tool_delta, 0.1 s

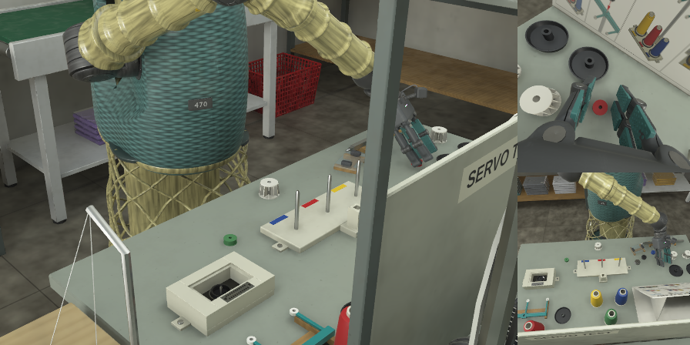R 394 641 1369, 57 78 -27, -43 0 -90, 39. Camera 675, 0 45 89, 100 -1 0

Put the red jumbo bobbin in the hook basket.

R500500500500500500461
